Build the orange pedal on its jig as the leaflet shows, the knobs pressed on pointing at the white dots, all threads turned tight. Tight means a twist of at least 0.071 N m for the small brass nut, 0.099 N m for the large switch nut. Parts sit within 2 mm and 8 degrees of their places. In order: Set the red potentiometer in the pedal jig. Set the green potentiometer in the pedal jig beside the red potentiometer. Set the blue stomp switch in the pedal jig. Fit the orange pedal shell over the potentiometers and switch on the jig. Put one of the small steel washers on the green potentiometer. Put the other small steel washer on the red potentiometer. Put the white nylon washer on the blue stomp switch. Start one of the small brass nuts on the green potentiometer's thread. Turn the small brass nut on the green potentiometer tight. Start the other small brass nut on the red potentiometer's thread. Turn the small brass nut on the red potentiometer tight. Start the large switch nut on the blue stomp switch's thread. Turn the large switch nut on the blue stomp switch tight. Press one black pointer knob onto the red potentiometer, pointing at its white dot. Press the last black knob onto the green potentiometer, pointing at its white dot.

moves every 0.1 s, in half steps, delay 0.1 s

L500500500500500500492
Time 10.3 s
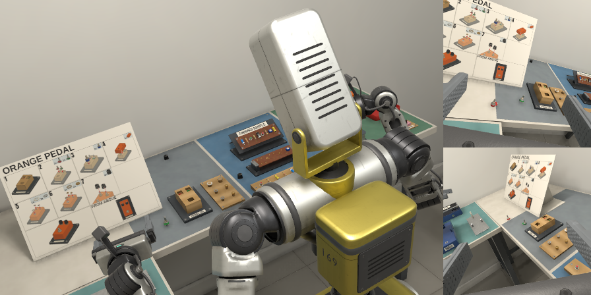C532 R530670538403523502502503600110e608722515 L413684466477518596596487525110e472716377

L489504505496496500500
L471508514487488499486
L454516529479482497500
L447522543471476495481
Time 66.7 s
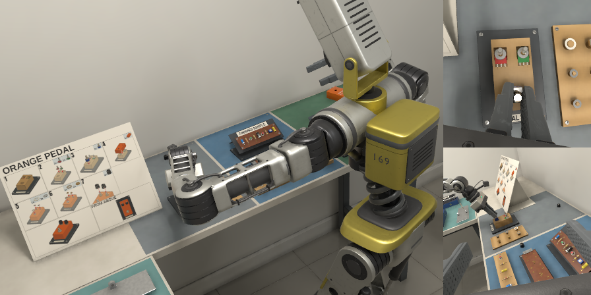C532 R549670613405523480480503598110e630722608 L439729553492589544598500519011e461666459

hold
L501504497
hold
L502504496
L504504495
hold
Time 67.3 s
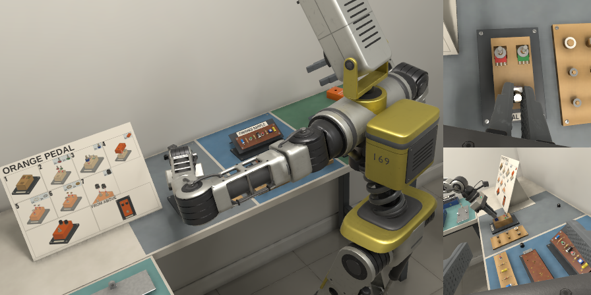C532 R549670613405523480480503598110e630722608 L440729552492589544598500519011e461666459

L503504498
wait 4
L506504498
hold
L506504498
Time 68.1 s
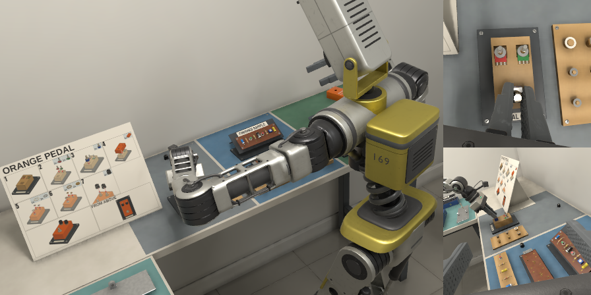C532 R549670613405523480480503598110e630722608 L440729552491589544598500519011e461666459

hold
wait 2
L504502500
L506504501
L504504502
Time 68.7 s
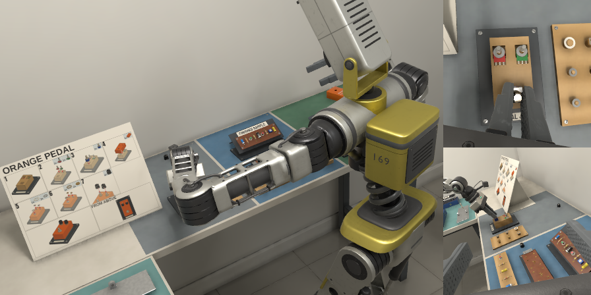C532 R549670613405523480480503598110e630722608 L440729552491589544598500519011e461666459

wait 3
L505504504
hold
L504504507
hold
hold
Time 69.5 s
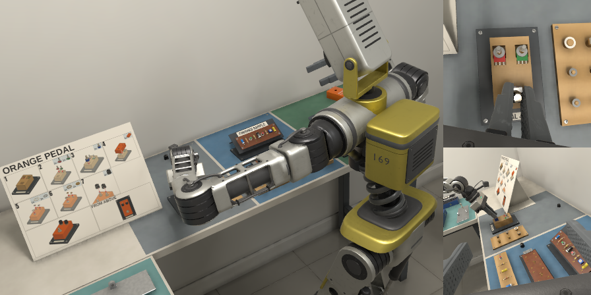C532 R549670612405523480480503598110e630722608 L440729552491590543598501519011e461666460

L504494507501500497500
L504488507501496497500
L504486507502486499500
L499492503500474500500
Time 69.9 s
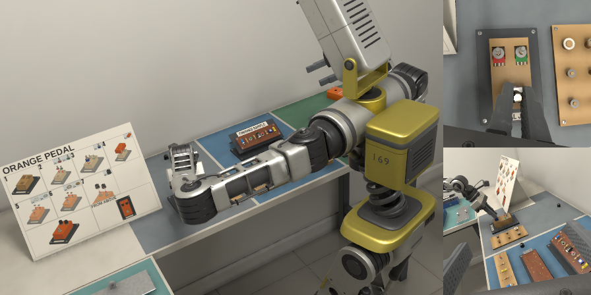C532 R549670613405523480480503598110e630722608 L440728553492590543598499520011e461666460

L496496500500464500500
L496498500500456500500
L496498500499448498500
L494498499499442498500
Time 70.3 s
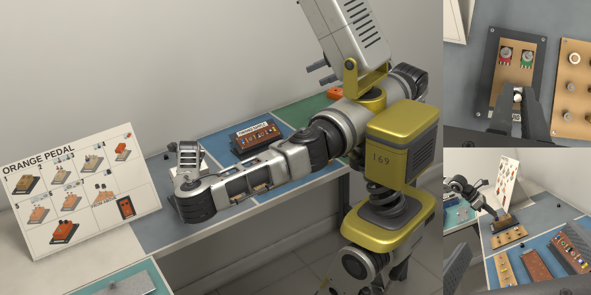C532 R549670613405523480480503598110e630722608 L440727553483590540591499541011e460666461

L496498498499436498500
L497500499499432498500
L497500499499430498500e483502544
L498500497501432497500
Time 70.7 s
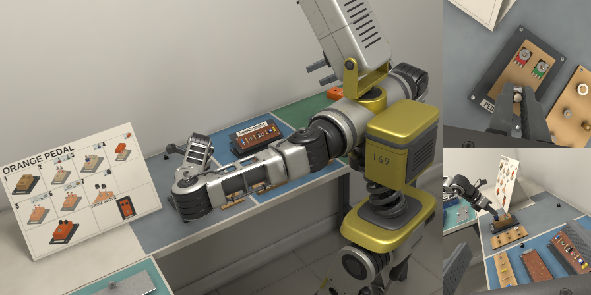C532 R549670612405523480480503598110e630722608 L439726553467591526559499580011e457667467

L500498496501436497500
L501498497501442497500
L499500498500450500500
L501500497500456500500
